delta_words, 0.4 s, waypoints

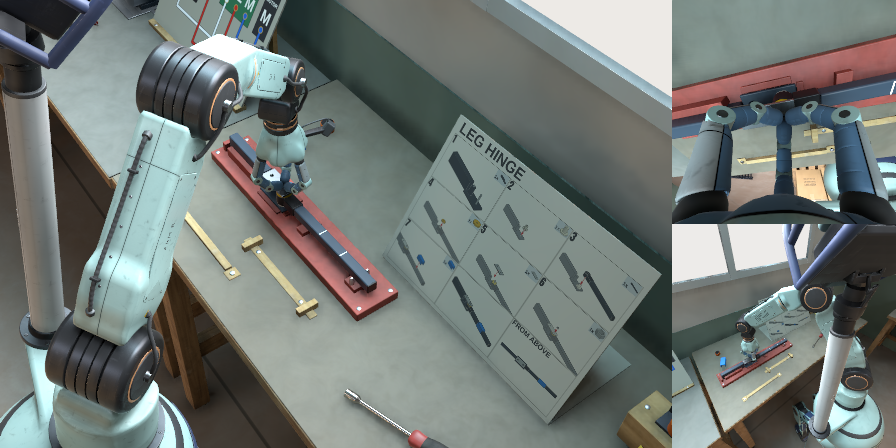R -91 1091 1099, 0 100 0, -13 0 -99, 4, tips 0 -10 132, 9 5 133, -8 5 133. Base. Camera 1996, 0 74 68, 100 -1 0

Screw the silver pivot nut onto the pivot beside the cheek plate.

R down 3 ccw 22 open 5t500497500i503502500m497502500
